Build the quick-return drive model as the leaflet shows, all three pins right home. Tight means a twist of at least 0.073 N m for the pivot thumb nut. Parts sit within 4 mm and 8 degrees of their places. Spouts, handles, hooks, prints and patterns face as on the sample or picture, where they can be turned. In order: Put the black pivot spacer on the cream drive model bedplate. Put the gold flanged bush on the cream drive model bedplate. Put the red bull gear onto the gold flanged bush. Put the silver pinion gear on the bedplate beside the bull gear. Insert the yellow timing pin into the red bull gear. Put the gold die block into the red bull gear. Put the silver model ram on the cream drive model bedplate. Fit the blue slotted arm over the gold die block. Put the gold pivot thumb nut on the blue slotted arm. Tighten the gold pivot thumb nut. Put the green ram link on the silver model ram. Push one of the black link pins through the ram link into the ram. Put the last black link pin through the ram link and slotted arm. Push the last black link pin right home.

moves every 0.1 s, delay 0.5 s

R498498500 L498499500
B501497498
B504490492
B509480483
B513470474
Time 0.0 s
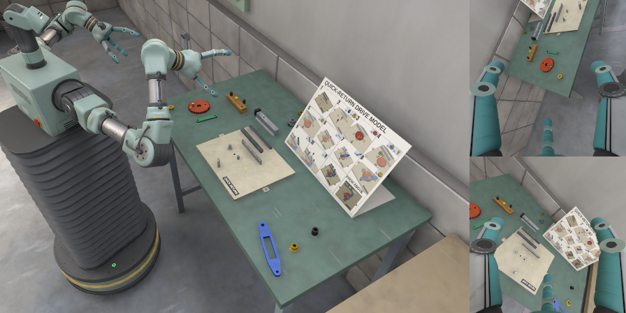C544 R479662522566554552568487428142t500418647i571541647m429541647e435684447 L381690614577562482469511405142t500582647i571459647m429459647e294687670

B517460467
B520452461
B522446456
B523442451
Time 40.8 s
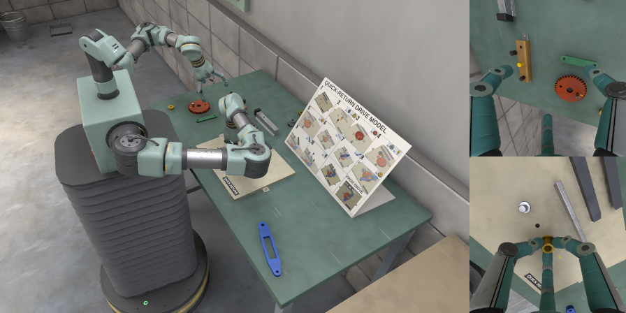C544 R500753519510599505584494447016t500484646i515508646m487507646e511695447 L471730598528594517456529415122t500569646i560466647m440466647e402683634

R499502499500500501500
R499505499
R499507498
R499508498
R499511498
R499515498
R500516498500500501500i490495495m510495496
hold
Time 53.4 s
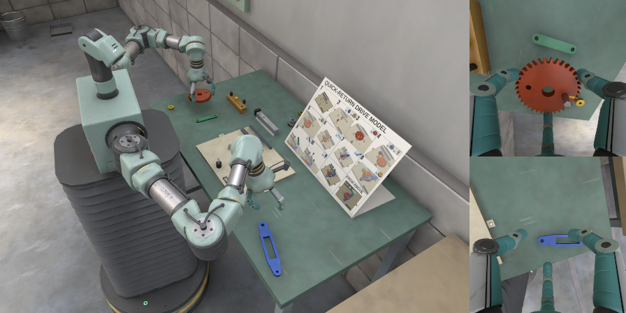C544 R525730436533594497472507404075t500454647i539523646m461522646e479685373 L458742603500600500466500406098t500558647i550472647m451472646e394686635

L520499458499477500500e544514480
L520499459499477499500e542515478
L520499459500477499500
L519497459500477499500
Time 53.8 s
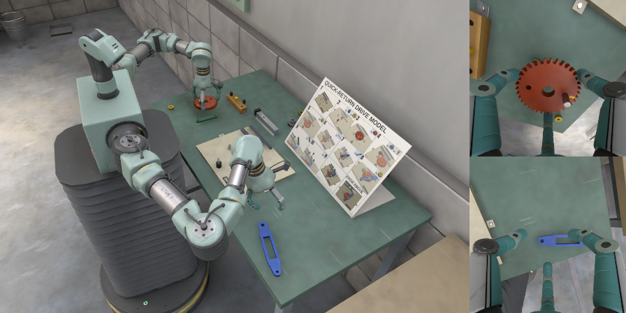C544 R525730436533594497472507404075t500454647i539523646m461522646e479685373 L464742590500600500491500400098t500558647i550472647m450472646e408689632

L519498459500476500500
L519498459500476500500
L520498458500477500500
L520498459500477499500
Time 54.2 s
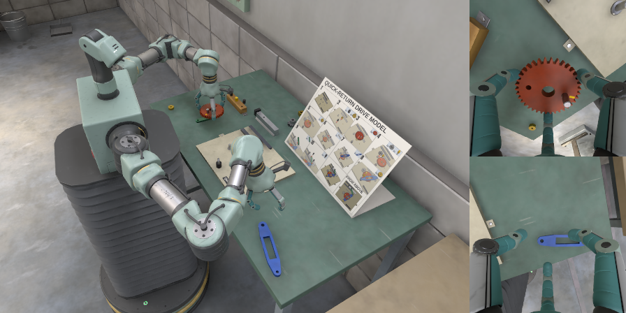C544 R525730436533594497472507404075t500454647i539523646m461522646e479685373 L473742573500600500522500403098t500558647i550472647m450472646e424693625

L520498459500477499500e533503467
L519498459500477499500e531501466
L520498459499477500500e530496465
L520498459499477500500e528497464
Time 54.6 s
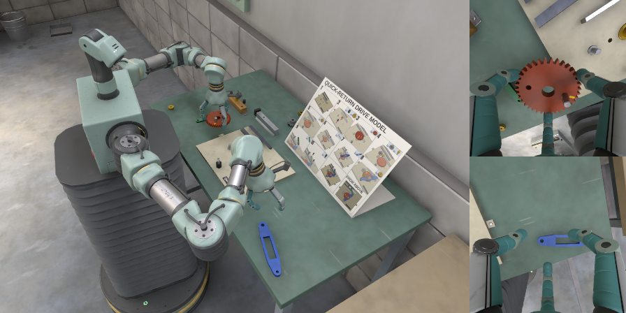C544 R525730436533594497472507404075t500454647i539523646m461522646e479685373 L480742558500600500550500413098t500558647i550472647m450472646e438696615

L520498460500477500500e527493463
L519498459500477499500i468515495m532516495e525497461
L519498460500478499500e523495461
L515502466500481499500e517498468
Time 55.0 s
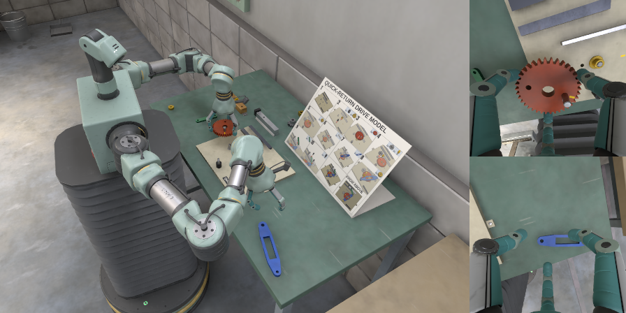C544 R525730436533594497472507404075t500454647i539523646m461522646e479685373 L488742543500600500572500431098t500558647i549472647m450472646e450698603

L512507474500485500500e513503472
L507514483499490500500e507511481
R498498501 L504520491499494500500e503515488
L501524496500497499500
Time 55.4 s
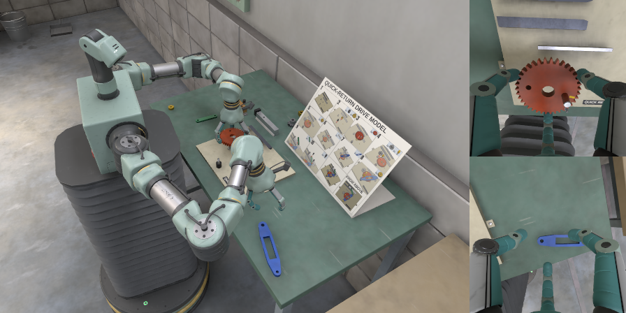C544 R525730436533594497472507404075t500454647i539523646m461522646e479685373 L495742528500600500589500454098t500558647i549472647m450472646e460696590

L500524499500499499500
L498516500
hold
L498500501
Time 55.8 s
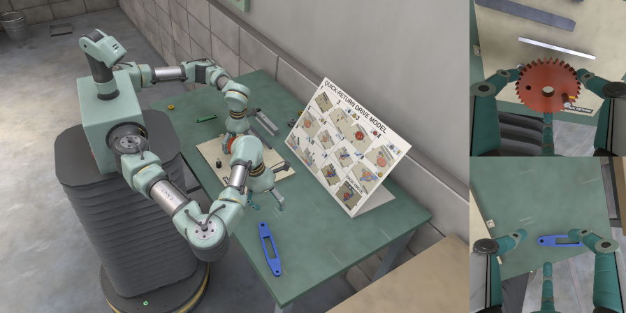C544 R525730436533594497472507404075t500454647i539523646m461522646e479685373 L500746519499600500595501470098t500558647i549472647m450472646e465697580

hold
hold
hold
hold
